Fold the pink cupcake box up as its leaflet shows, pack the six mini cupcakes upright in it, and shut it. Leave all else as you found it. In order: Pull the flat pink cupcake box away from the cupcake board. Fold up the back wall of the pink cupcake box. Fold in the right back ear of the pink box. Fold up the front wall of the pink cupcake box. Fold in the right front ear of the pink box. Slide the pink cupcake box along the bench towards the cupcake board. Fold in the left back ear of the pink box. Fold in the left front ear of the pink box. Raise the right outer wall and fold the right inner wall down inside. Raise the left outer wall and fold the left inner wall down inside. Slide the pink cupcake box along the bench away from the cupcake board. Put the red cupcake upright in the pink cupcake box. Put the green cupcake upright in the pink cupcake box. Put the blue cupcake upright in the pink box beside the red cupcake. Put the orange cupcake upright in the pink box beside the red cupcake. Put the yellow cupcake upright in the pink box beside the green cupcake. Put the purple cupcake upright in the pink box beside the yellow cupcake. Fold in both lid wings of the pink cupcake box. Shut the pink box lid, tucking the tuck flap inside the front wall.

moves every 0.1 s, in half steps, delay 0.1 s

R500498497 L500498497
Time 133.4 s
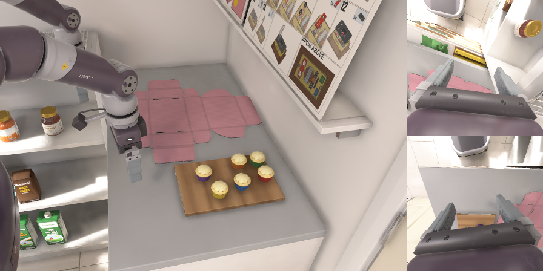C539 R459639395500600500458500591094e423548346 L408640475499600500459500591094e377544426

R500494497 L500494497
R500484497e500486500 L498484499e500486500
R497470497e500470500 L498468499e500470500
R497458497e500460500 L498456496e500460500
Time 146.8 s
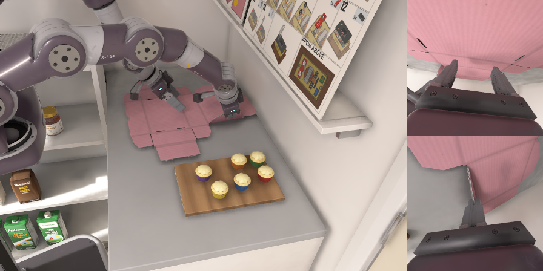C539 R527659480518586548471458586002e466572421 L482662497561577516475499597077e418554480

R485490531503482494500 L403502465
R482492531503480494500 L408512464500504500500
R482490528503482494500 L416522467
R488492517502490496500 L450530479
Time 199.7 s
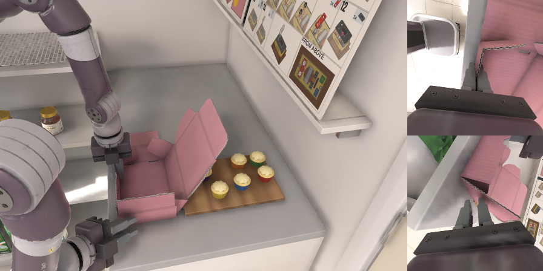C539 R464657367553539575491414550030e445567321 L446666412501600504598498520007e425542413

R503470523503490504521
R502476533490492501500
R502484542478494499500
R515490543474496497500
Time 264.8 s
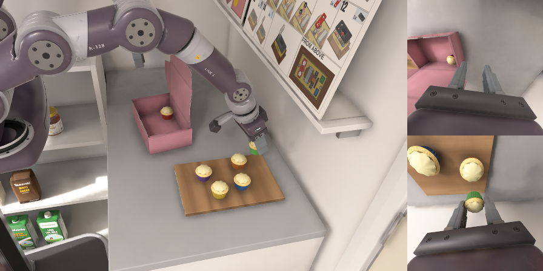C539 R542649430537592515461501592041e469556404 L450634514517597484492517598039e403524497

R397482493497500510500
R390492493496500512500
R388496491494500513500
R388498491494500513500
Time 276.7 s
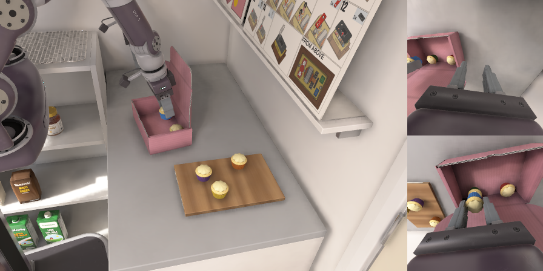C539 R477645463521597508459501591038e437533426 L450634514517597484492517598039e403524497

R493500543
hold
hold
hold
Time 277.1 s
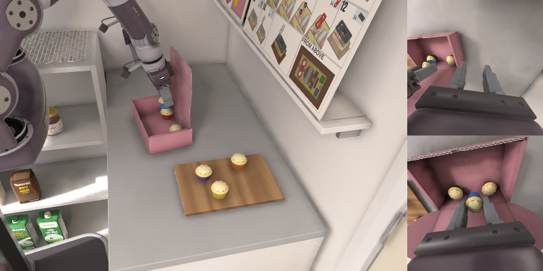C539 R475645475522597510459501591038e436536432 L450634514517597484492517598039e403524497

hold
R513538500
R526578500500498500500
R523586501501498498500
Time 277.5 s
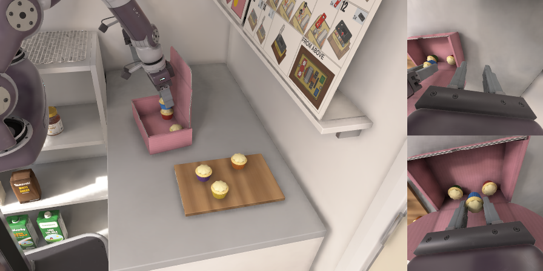C539 R476648475522597510459500591038e437539433 L449634514517597484492517598039e403524497

R513570500
R503546500
R497526497
hold
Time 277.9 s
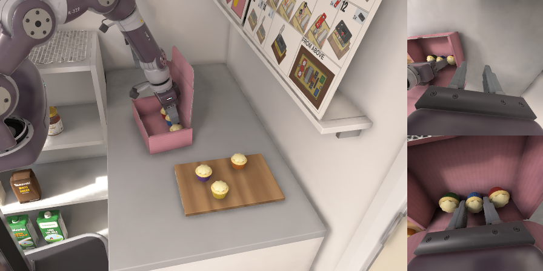C539 R480664475522597510458500591038e442551437 L450634514517597484492517598039e403524497

R498502499
hold
R498502499
R498502499500500500512
hold
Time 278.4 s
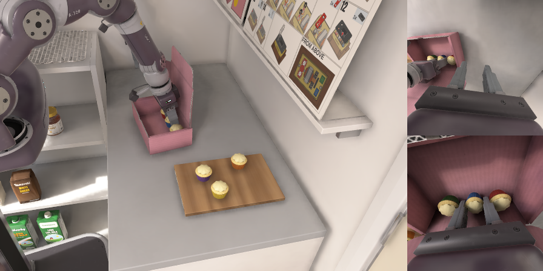C539 R479665475523597510458500591038e442552437 L450634514517597484492517598039e403524497

hold
hold
R500492497
R500468497
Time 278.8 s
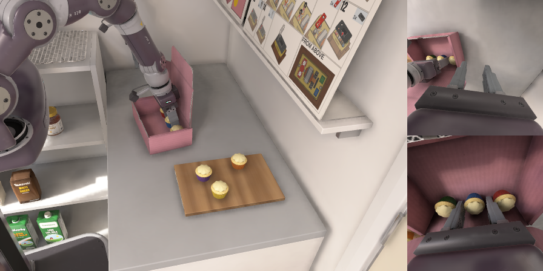C539 R479665475522597510458501591050e442552437 L450634514517597484492517598039e403524497

R498440496
R489414491
R484404479
R489426444497502503500
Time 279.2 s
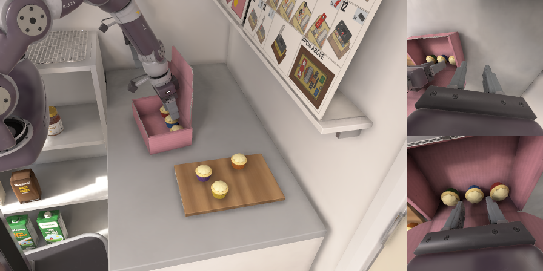C539 R479654475523597510458500591050e439543434 L450634514517597484492517598039e403524497

R498460411
R505486390498502506500
R507498384498502506500
R510500384496502505500
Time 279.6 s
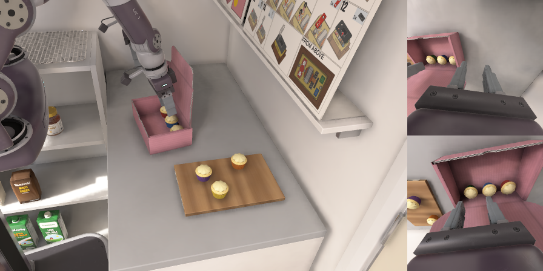C539 R478643459521597510459500591050e438531423 L450634514517597484492517598039e403524497

R510500384496502505500
R513502386496504505500
R526504395497504503505
R560508430
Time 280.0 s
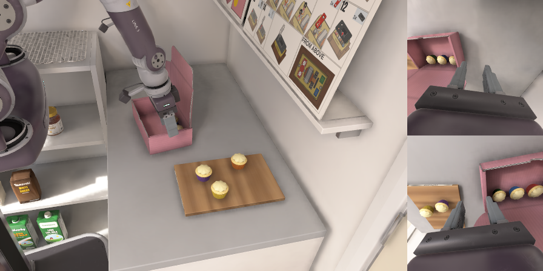C539 R481644434518598508460500592050e442527411 L450634514517597484492517598039e403524497

R592512467497500500508
R608514488498500499500
R612514496500500497504
R611512497
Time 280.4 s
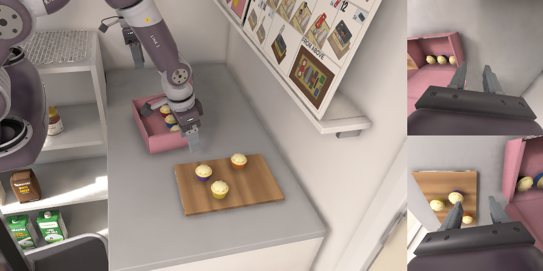C539 R498646425517598507461500592059e453532405 L450634514517597484492517598039e403524497

R611512497501500496505
R611512497
R603512497501500496500
R565508499
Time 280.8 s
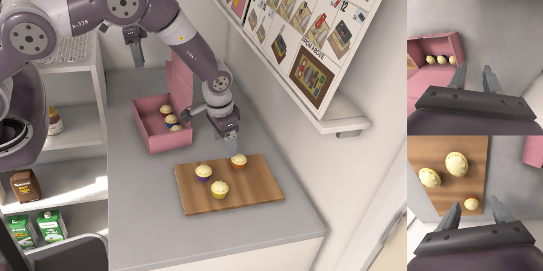C539 R523649425518598508460500592068e464545404 L450634514517597484492517598039e403524497

hold
hold
R496496499500500497500
R498498499
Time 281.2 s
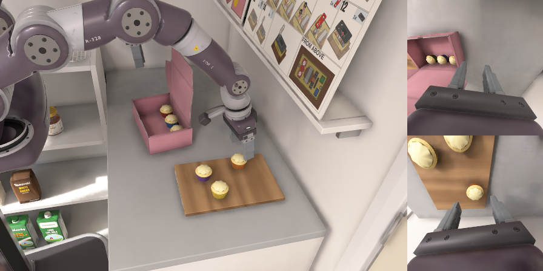C539 R531650426519598508460500592068e468551403 L450634514517597484492517598039e403524497

R500506500
R500538503
R498568506500500500497
R496560505
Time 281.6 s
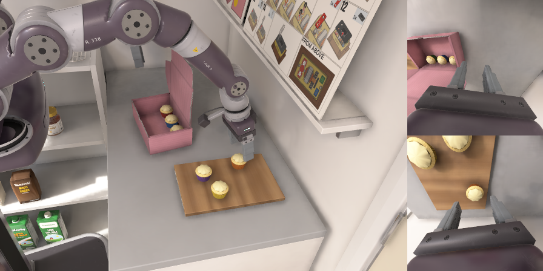C539 R531654426520598508460500592068e468554404 L450634514517597484492517598039e403524497

R499532502501500498497
R498512499
hold
hold
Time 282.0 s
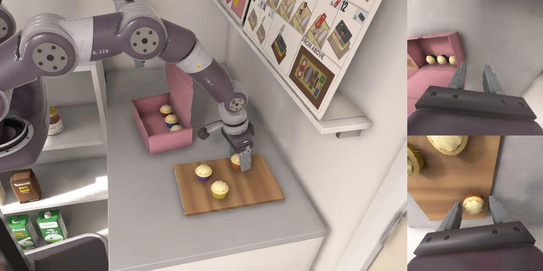C539 R531663427520598508460500592062e470560405 L450634514517597484492517598039e403524497

R498498499500500500497
R498498499500500500496
hold
R497498500500500500497
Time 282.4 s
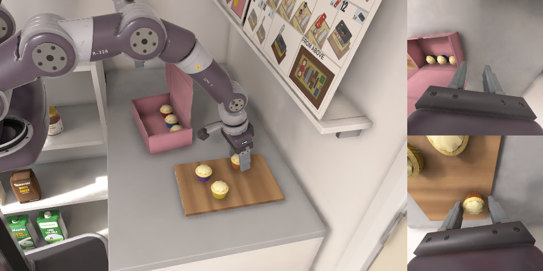C539 R531663426520598508460500592058e470560405 L450634514517597484492517598039e403524497

hold
R498498499500500500497
hold
R498498499500500500497
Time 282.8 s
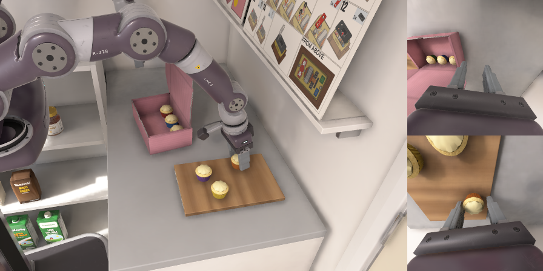C539 R531663427519598508460500592052e470560405 L450634514517597484492517598039e403524497

hold
hold
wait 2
R498498499500500500497
R498498499500500500496
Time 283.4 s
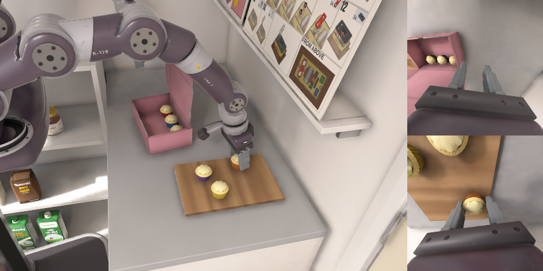C539 R531663427519598508460500592049e470560405 L450634514517597484492517598039e403524497

hold
R497498500500500500497
hold
hold
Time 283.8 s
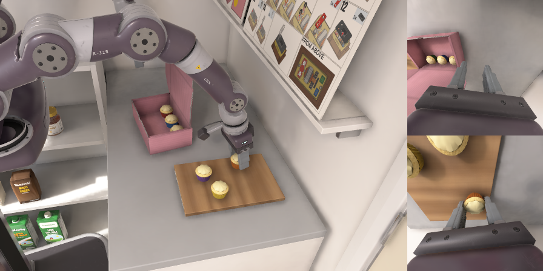C539 R531663427519598508460500592044e470560405 L450634514517597484492517598039e403524497

R498484499
R498460499501500498497
R491438498500500500496
R477420497500500500509
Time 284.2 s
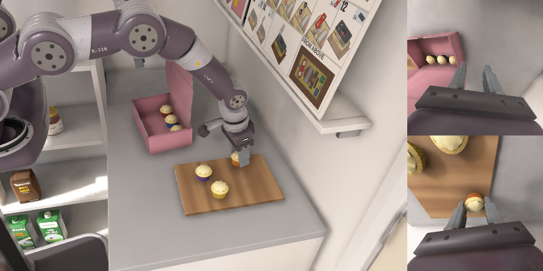C539 R531659427520598508460500592042e469557405 L450634514517597484492517598039e403524497

R450428498499500502497
R420456499
R400480499
R393490498499500504500
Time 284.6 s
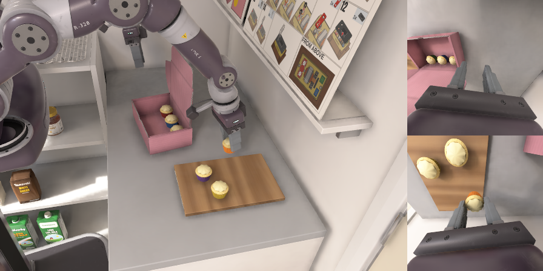C539 R521646426520598508461500592040e462542404 L450634514517597484492517598039e403524497

R392494497
R392496497499502504500
R392496502
R393496514
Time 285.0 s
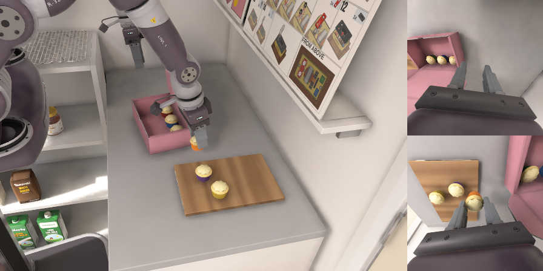C539 R499644426518598507461500592039e451531405 L450634514517597484492517598039e403524497

R407498535
R427500564499498502500
R445502587
R456502598502498501500
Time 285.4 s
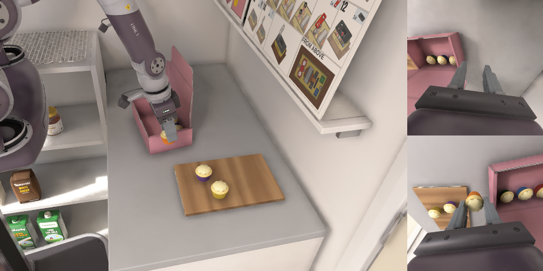C539 R479644433518598507461501592039e441526410 L450634514517597484492517598039e403524497

R462502600
R463502599503498500500
R463502599501496498500
R463502602
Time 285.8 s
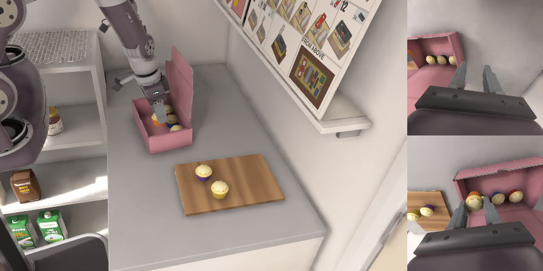C539 R471644454518598507460501592039e435530422 L450634514517597484492517598039e403524497

R463502602503498500500
R465502600504498498500
R472500578
R484500536
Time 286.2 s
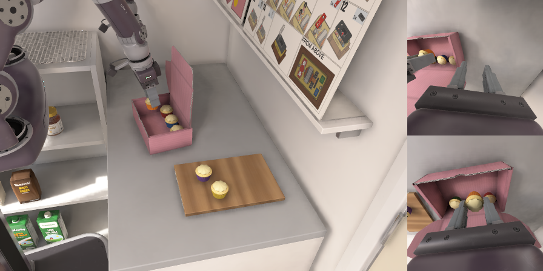C539 R464645476519598508459501591039e430535433 L450634514517597484492517598039e403524497

hold
hold
R500498497
hold
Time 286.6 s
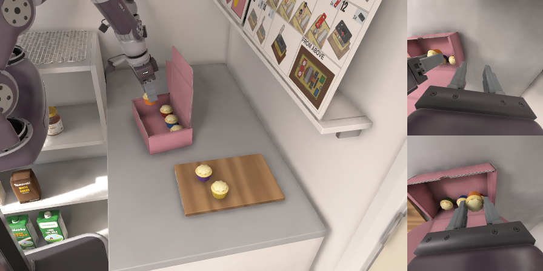C539 R462645481519598508458501591039e428537435 L450634514517597484492517598039e403524497

hold
hold
R501498498
hold
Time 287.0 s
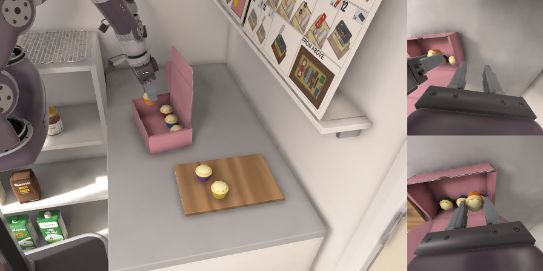C539 R462645481519598508458500591039e428537435 L450634514517597484492517598039e403524497

hold
hold
R503540497500496500500
R508578496500494500500
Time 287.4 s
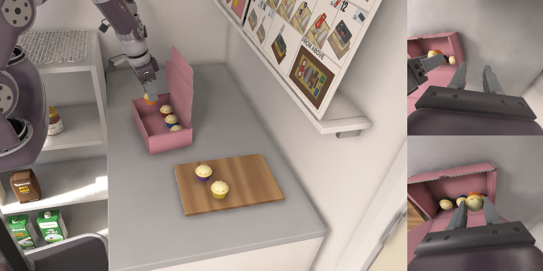C539 R463646481519598509458500591039e429537435 L450634514517597484492517598039e403524497

R506584502
R498570506
R494548508
R495526503
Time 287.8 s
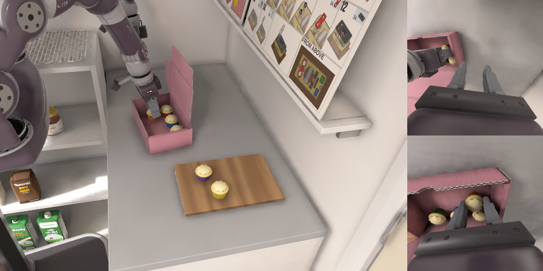C539 R463663482519598508456501590039e432549441 L450634514517597484492517598039e403524497

R496510499
hold
hold
hold
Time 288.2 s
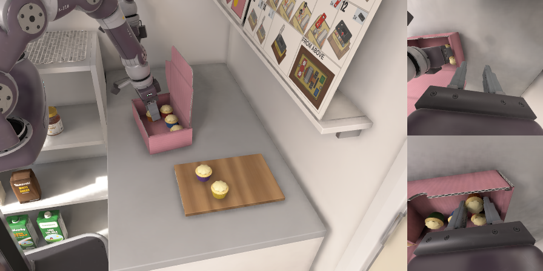C539 R463665483519598509456500590039e432552442 L450634514517597484492517598039e403524497

R498502499500500500511
hold
hold
hold
R499480494
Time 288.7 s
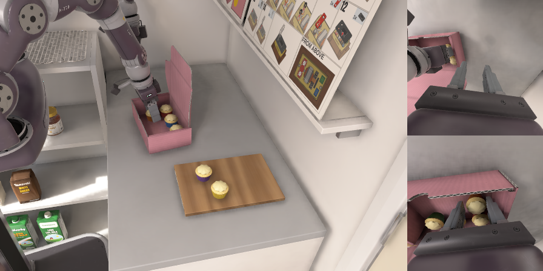C539 R463666483519598509456501590050e432552442 L450634514517597484492517598039e403524497

R499452494
R501426493
R503408490
R511416470
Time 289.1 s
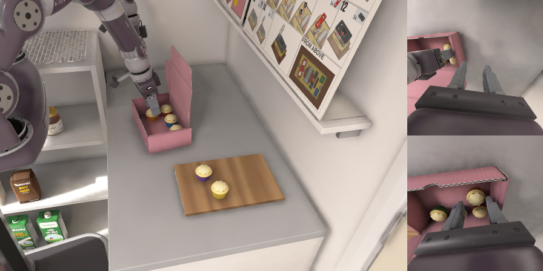C539 R463657482519598509456500590050e431545440 L450634514517597484492517598039e403524497

R521442440
R530470413499502502500
R531490402
R532498397497502503500
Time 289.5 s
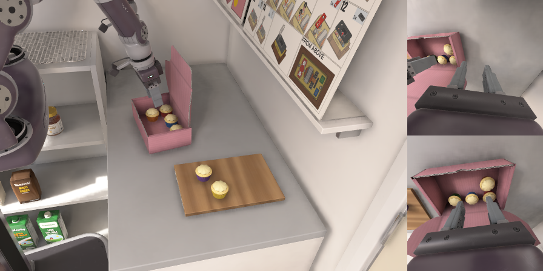C539 R467644471519598509456500590050e432533429 L450634514517597484492517598039e403524497

R531500396
R531500396499502502500
R531500396
R532500397497504500500
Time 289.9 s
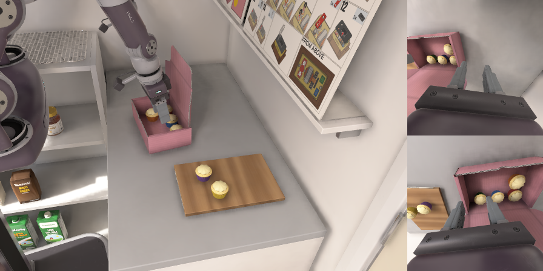C539 R474644450517598509457499590050e437529418 L450634514517597484492517598039e403524497

R532500397496504502500
R540504401497508503503
R552506411497518503500
R562510424497528503506
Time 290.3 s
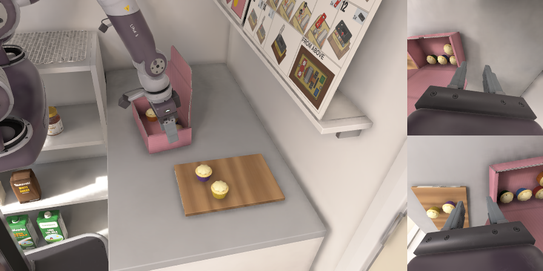C539 R482644429516598508460499592050e443527407 L450634514517597484492517598039e403524497

R566510438498532506500
R566512445498534506504
R566512445499536504500
R566512445499536504504
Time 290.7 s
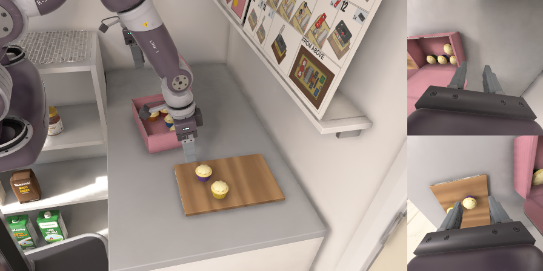C539 R496647415513599503482499598060e452531400 L450634514517597484492517598039e403524497

R564510447499536504500
R564510447496536505504
R566512448496534505500
R550510458497526503500
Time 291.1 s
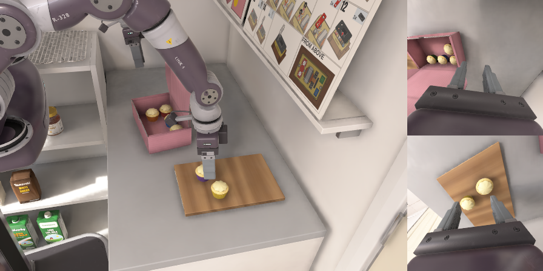C539 R510649404509600500508500600068e461539394 L450634514517597484492517598039e403524497

R522504479500514500500
R505498494
hold
R497498500
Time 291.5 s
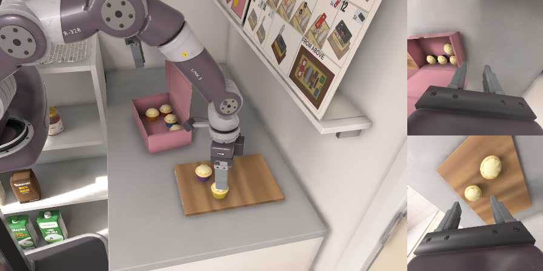C539 R517651398507600498520500598068e465543392 L450634514517597484492517598039e403524497

hold
hold
R499500502
hold
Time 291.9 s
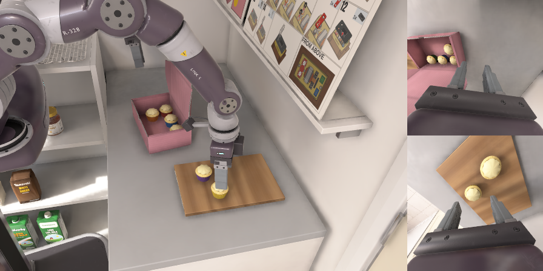C539 R517651399507600498520500598068e465543392 L450634514517597484492517598039e403524497

hold
hold
R490512500
R484528500
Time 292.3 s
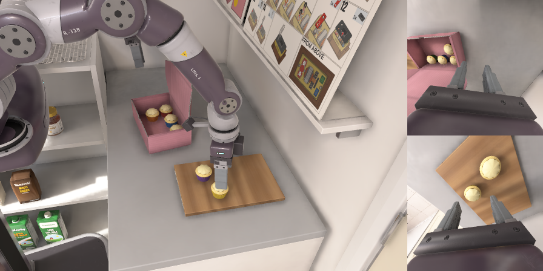C539 R517651399507600498520500598068e465544392 L450634514517597484492517598039e403524497

R490542500
R496548499500500500497
R497542500
R497528500500500500497
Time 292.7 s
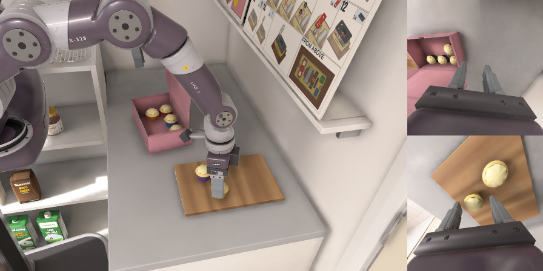C539 R515661399507600498520501598065e467549392 L450634514517597484492517598039e403524497

hold
hold
R498498499
R498498499501500498497
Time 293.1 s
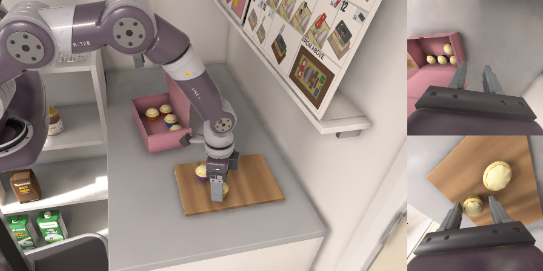C539 R515663399507600498520501598062e468551393 L450634514517597484492517598039e403524497

R498498499501500498496
hold
R497498500500500500497
hold
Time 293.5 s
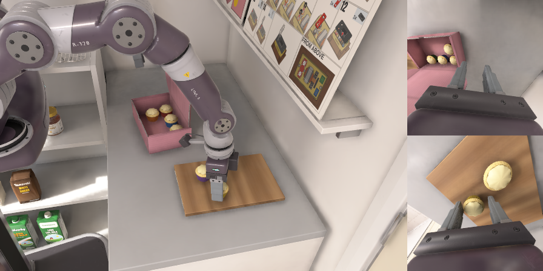C539 R515663399507600499520500598055e468551392 L450634514517597484492517598039e403524497

R500498500500500500497
hold
R498498499500500500497
hold
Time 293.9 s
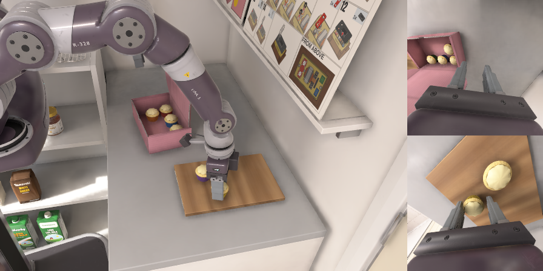C539 R515663399507600498520500598049e468552392 L450634514517597484492517598039e403524497

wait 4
R498496499
hold
hold
R497498500
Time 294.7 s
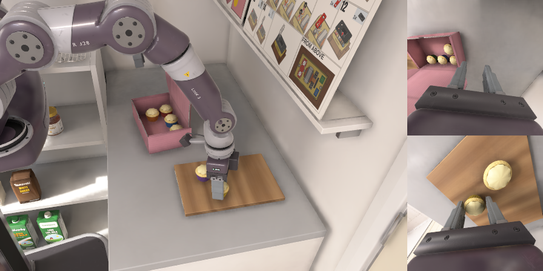C539 R515663399507600498520500598049e468551392 L450634514517597484492517598039e403524497

R497498500500500500497
hold
R498498499500500500497
hold
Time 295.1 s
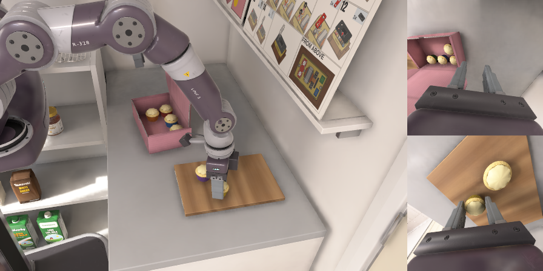C539 R515663399507600498520500598044e468551392 L450634514517597484492517598039e403524497

R497494500
R497474500498500499497
R496450502
R486428507500494500500
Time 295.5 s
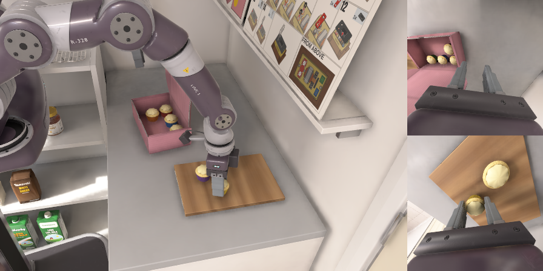C539 R515659399507600498520501598042e467550392 L450634514517597484492517598039e403524497

R476420517500488500500
R455440533500480500500
R438470547502470501497
R429488553500466503496
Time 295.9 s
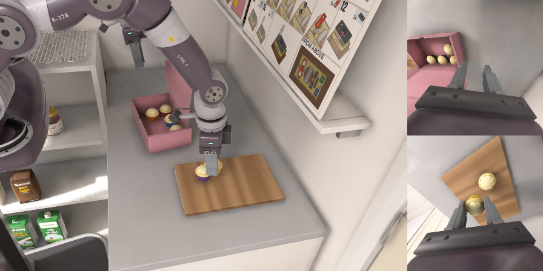C539 R508646404508600499509500600041e460537394 L450634514517597484492517598039e403524497

R427494554499466502509
R426494556500464500497
R426496556502464501509
R427496561500466503500
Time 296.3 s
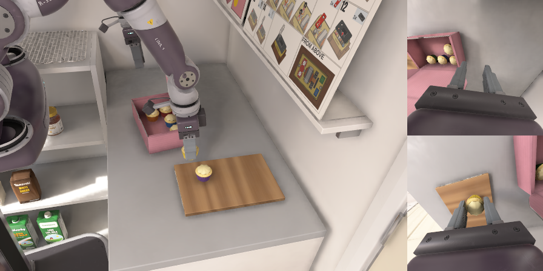C539 R493645416508600500482501598039e452531400 L450634514517597484492517598039e403524497

R429496568500468503509
R438498579502476501500
R448502589502484501500
R458504595502490501500
